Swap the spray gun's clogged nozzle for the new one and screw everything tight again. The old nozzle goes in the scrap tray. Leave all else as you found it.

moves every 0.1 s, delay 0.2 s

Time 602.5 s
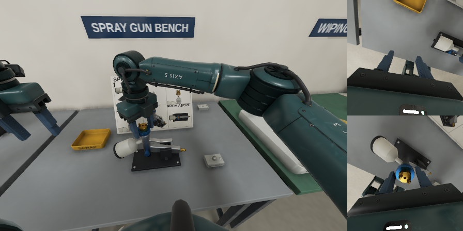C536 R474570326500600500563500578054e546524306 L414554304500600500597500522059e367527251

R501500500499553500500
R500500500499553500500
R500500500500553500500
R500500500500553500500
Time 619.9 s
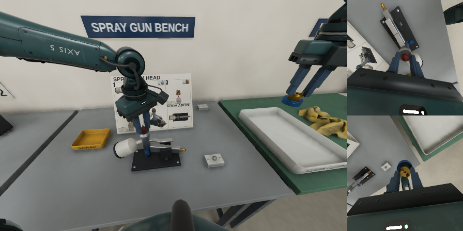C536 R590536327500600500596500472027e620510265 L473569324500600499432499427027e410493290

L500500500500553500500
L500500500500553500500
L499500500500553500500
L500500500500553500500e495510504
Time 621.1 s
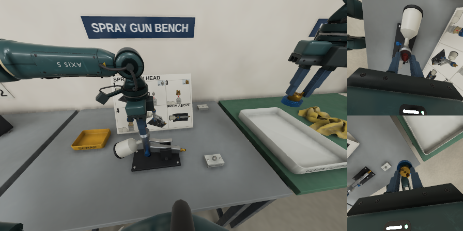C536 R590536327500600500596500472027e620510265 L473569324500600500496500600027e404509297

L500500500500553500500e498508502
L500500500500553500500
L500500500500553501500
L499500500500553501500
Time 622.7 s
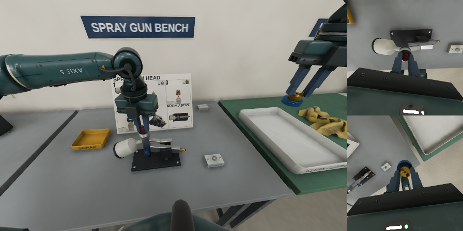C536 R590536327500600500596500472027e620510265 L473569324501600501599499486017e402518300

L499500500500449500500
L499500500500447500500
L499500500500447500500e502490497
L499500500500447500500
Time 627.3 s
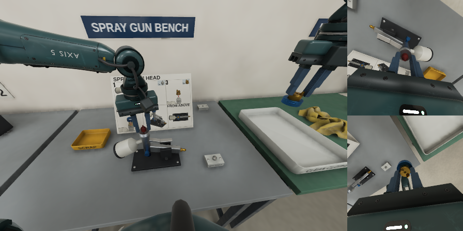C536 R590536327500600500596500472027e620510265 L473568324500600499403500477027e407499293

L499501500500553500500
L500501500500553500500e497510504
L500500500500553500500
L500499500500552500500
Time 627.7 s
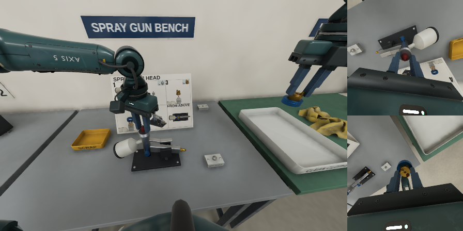C536 R590536327500600500596500472027e620510265 L473568324500600500415500553027e405504295

L500500500500552500500
L500501500500553500500e498507503
L500501500500553500500
L500500500500553500500
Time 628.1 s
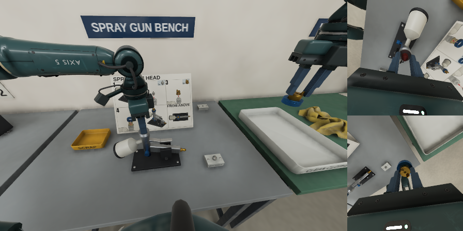C536 R590536327500600500596500472027e620510265 L473568324500600500476500597027e404509297

L500500500500553500500
L500500500500553500500e498507502
L500500500500553500500
L500500499500553500500
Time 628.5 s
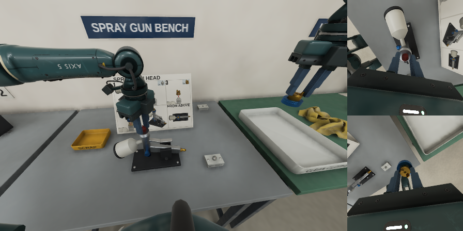C536 R590536327500600500596500472027e620510265 L473568324500600500552500585027e403513298

L500500500500553500500
L500500500500553500500e500506502
L500500500500541500500
L500500500500520500500
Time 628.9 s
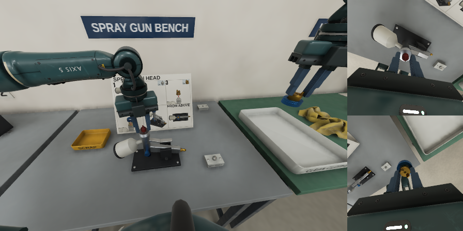C536 R590536327500600500596500472027e620510265 L473568324500600500597499523027e402517299

hold
hold
L500500500500500501474
hold
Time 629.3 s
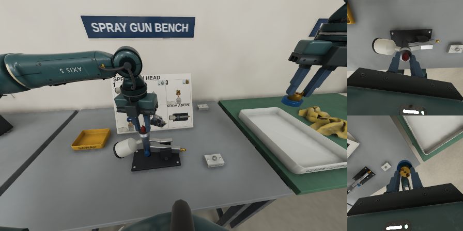C536 R590536327500600500596500472027e620510265 L473568324501600500599499486027e402517299

L500500500500500500500
hold
L499500500500488500500
L499500500500467500500
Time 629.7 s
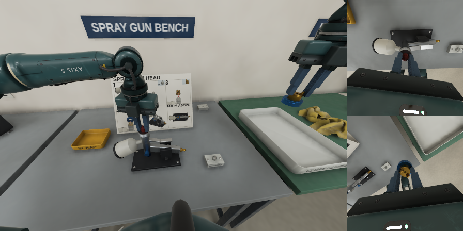C536 R590536327500600500596500472027e620510265 L473568324500600500599500486017e402517300

L499500500500453500500
L499500500500448500500e501490497
L499500500500447500500
L499500500500446500500
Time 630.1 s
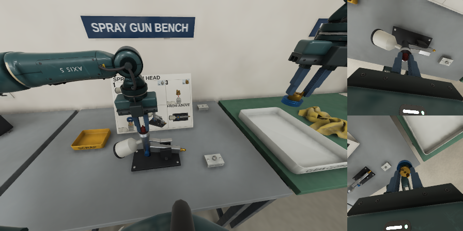C536 R590536327500600500596500472027e620510265 L473568324500600500597500526017e402516299

L499500500500446500500
L499500500500447500500e502489496
L499500500500447500500
L499500500501447500500
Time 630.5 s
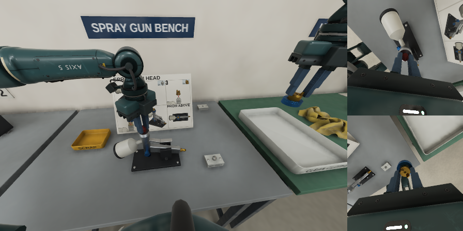C536 R590536327500600500596500472027e620510265 L473569324500600500550500587017e403513298

L499500500500447500500e502489496
L499500500500447500500
L499500500500446500500
L499500500500446500500
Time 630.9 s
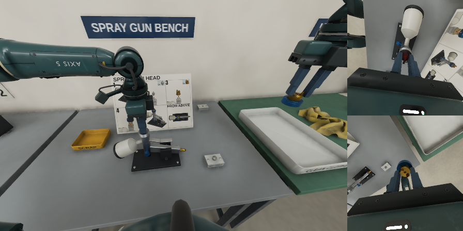C536 R590536327500600500596500472027e620510265 L473569324500600500474500597017e403508297

L499500500500447501500e505487495
L499499500500447500500
L499499500500446500500
L499499500500447500500e505487494
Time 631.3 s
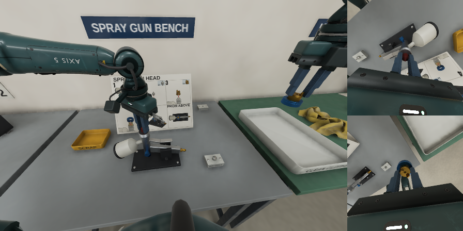C536 R590536327500600500596500472027e620510265 L473569324500600500413500550017e405504295

L500499500500447500500
L500499500500447500500
L500499500500447500500
L500499500500447500500e508484492
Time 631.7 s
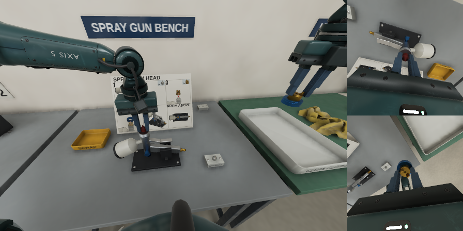C536 R590536327500600500596500472027e620510265 L473568324500600500404500474017e407499292

L500499500500447500500
L500499500500447500500
L500499500500459500500
L500499500500480500500
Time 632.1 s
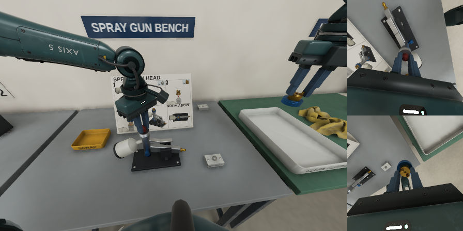C536 R590536327500600500596500472027e620510265 L473568324500600500450500413017e410493290

hold
hold
L500499500500500500510
hold
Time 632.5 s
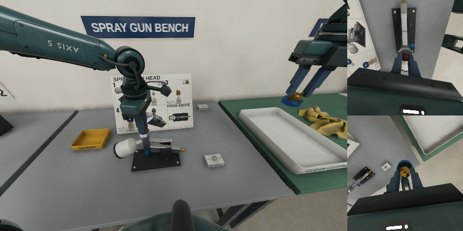C536 R590536327500600500596500472027e620510265 L473568324500600500486500401017e412490288

hold
hold
L500500500500504500500
L500500499500522500500
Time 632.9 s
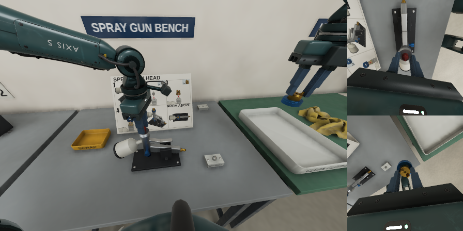C536 R590536327500600500596500472027e620510265 L473568324500600500486500401027e412490288

L499501499500541500500
L499501500500551500500
L500500501500553500500e494512506
L500500500500553500500
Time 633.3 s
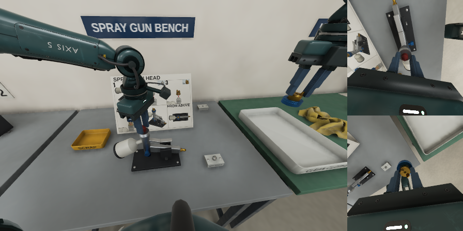C536 R590536327500600500596500472027e620510265 L473568324500600500456500410027e410493290

L500500500500553500500
L500500500500553500500
L500500500500553500500
L500500500500552500500e496509504
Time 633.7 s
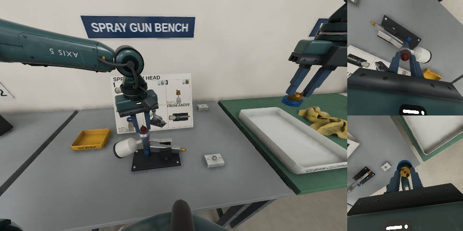C536 R590536327500600500596500472027e620510265 L473568324500600499405500468027e407498292

L500501500500552500500
L500501500500553500500
L500500500500553500500
L500500500500553500500e497508503
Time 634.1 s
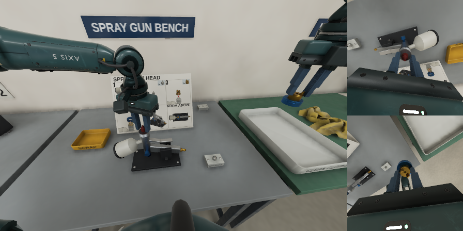C536 R590536327500600500596500472027e620510265 L473568324500600500410500543027e405503295

L500500500500553500500
L500500500500553500500
L500500500500553500500
L500500500500553500500e498508503
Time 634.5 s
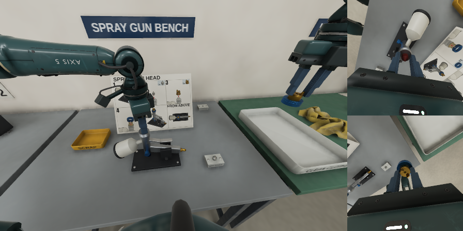C536 R590536327500600500596500472027e620510265 L473568324500600500467500594027e404508296

L500500500500553500500
L500500500500553500500
L500500500500553500500e498508502
L500500499500553500500
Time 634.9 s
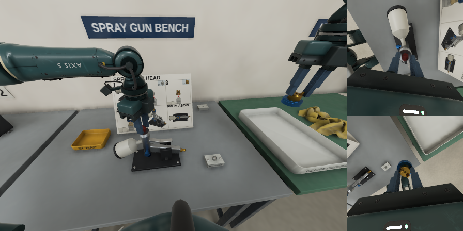C536 R590536327500600500596500472027e620510265 L473568324500600500544500590027e403512298

L500500499500553500500
L500500500500552500500e499506502
L500500501500549500500
L500500500500531500500
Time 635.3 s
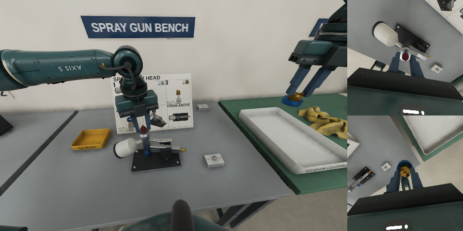C536 R590536327500600500596500472027e620510265 L473568324500600500595500532027e402516299

L500501500500512500500
hold
L500500500500500500474
hold
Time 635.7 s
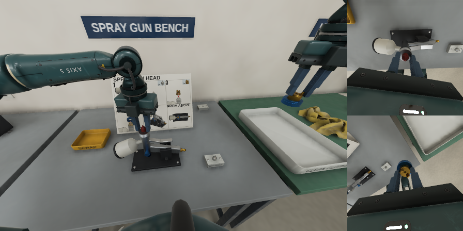C536 R590536327500600500596500472027e620510265 L473568324501600500599499485027e402518300

hold
hold
L499500500500496500500
L499500500500478500500
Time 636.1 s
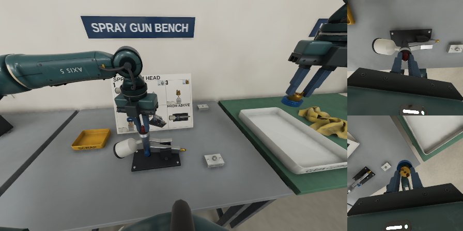C536 R590536327500600500596500472027e620510265 L473568324501600500599499485017e402518300

L499500500500458501500
L499500500500448501500e501490497
L499500500500447500500
L499500500500447500500
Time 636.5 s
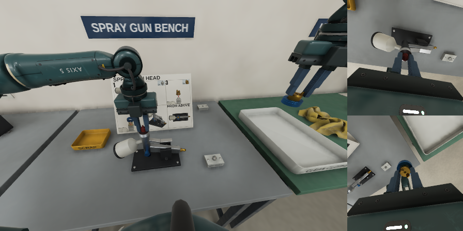C536 R590536327500600500596500472027e620510265 L473568324500600500599500517017e402517299

L499500500500447500500e502490497
L499500500500447500500
L499500500500446500500
L499500500500446500500
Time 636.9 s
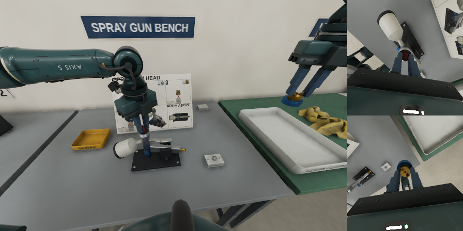C536 R590536327500600500596500472027e620510265 L473568324500600500558500581017e403513298

L499500500500447500500e503488496
L499500500500447500500
L499500500500447500500
L499500500500447500500
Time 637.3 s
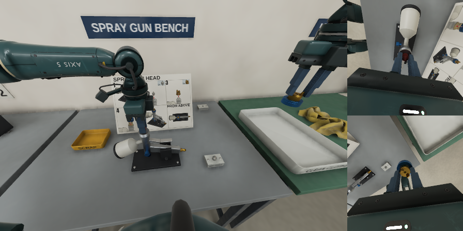C536 R590536327500600500596500472027e620510265 L473568324500600500484500599017e403509297

L499500500500447500500e503488494
L499499500500446500500
L499499500500446500500
L499499500500447500500
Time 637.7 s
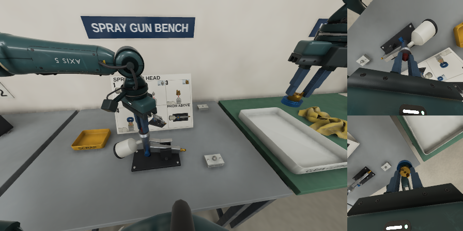C536 R590536327500600500596500472027e620510265 L473568324500600500419500558017e405505295

L500499500500447500500e505486494
L500499500500447500500
L500499500500447500500
L499499500500447500500
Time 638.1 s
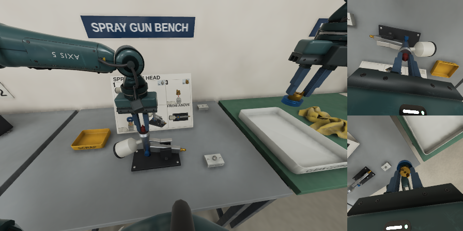C536 R590536327500600500596500472027e620510265 L473568324500600499401500483017e406500293

L500499500501447500500e507484492
L500499500500447500500
L500499500500451500500
L500499500500469500500
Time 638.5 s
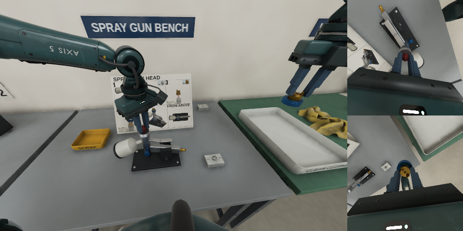C536 R590536327500600500596500472027e620510265 L473568324500600499442500418017e409494290

L500498500
L500497499
L500497500500500500500
L500498500
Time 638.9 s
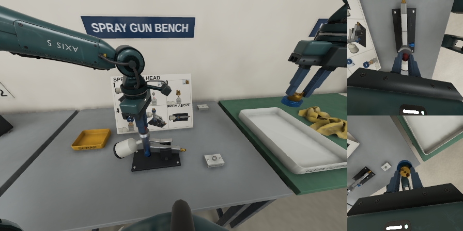C536 R590536327500600500596500472027e620510265 L473568324500600500486500401017e411491288

hold
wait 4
L500501500
hold
hold
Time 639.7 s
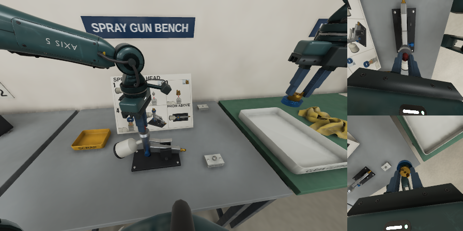C536 R590536327500600500596500472027e620510265 L473567324500600500486500401017e411490288

hold
L499491500
L495485501
L481491506500501500500
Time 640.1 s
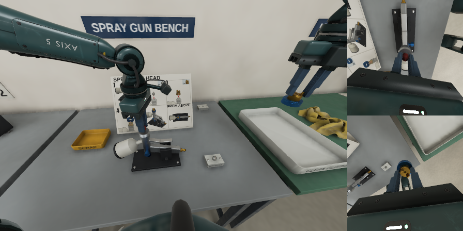C536 R590536327500600500596500472027e620510265 L473567324500600499486499401017e411490288

L466503511500502500500
L456512514500502500500e466525496
L452515515500502500500e462534497
L452515516500502500500e464536496
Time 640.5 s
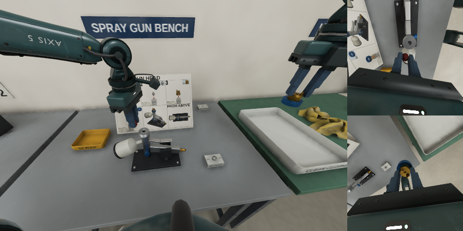C536 R590536327500600500596500472027e620510265 L463565327500600500484500401017e405492285

L452515516500502501500e469532493
L452516515500502501500
L453515515500502501500e478524489
L453515515500502500500e480526490
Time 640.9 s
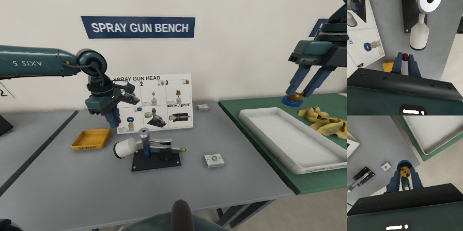C536 R590536327500600500596500472027e620510265 L443571334501600499481499402017e390506283

L452515515500502500500e484521490
L452515515500502501500
L453515515500502501500
L455517515500502501500e491518495
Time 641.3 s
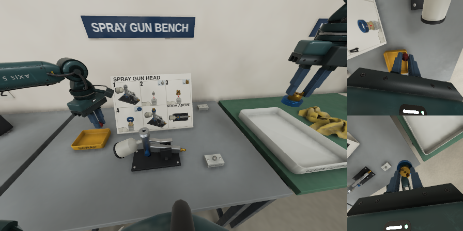C536 R590536327500600500596500472027e620510265 L422578341501600499478499403017e381516279

L457518514501502500500
L465518511501502500500
L476518508
L488515504
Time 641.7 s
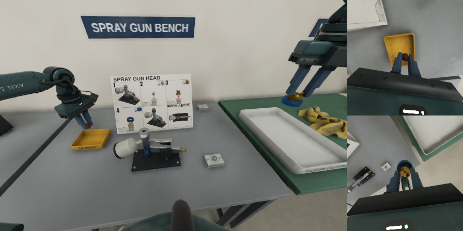C536 R590536327500600500596500472027e620510265 L404585347501600499475500403017e378523277

L496511502
L500506500
L501503500
hold
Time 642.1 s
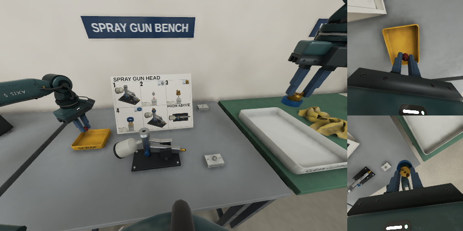C536 R590536327500600500596500472027e620510265 L399591349500600500474500403017e377526277

hold
L500500500
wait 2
L500508500
L500517500
L499525500
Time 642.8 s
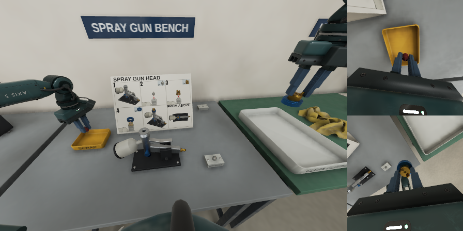C536 R590536327500600500596500472027e620510265 L399592349500600500474500403017e377526277

L500527500
L500524500
L500517500
L500511500
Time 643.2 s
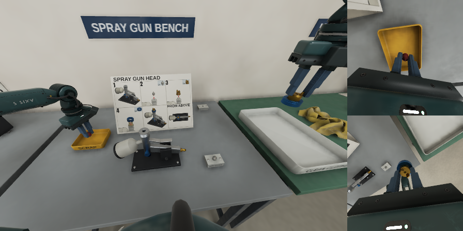C536 R590536327500600500596500472027e620510265 L399601349500600500474500403017e378529279

L500508500500500501516
L500505499
hold
hold
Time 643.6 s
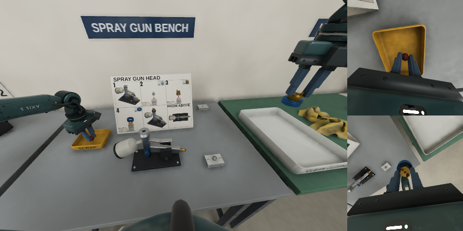C536 R590536327500600500596500472027e620510265 L399607349500600500474500403022e378531280

hold
hold
L500491500
L500480500
L503467500500501499500e500487497
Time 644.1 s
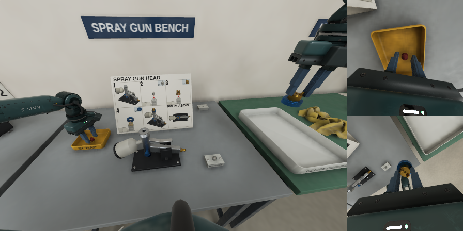C536 R590536327500600500596500472027e620510265 L399607348500600500474499403033e378531280

L507457499
L514452498500502500500
L520452496500503500500
L523452496500503500500
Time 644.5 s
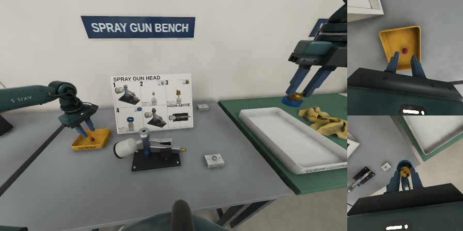C536 R590536327500600500596500472027e620510265 L400594348500600500473500404033e378527278

L525454495499503500500
L530458495499504500500
L535462494500504500500e512480507
L541469493500504500500e514480509
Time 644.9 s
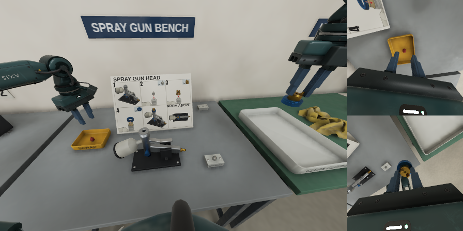C536 R590536327500600500596500472027e620510265 L410574347500600500469500405033e379520278

L546478491500504500500e516483512
L550487491500504500500e517486513
L552493491500503500500e519488515
L552497491499503499500e522487516
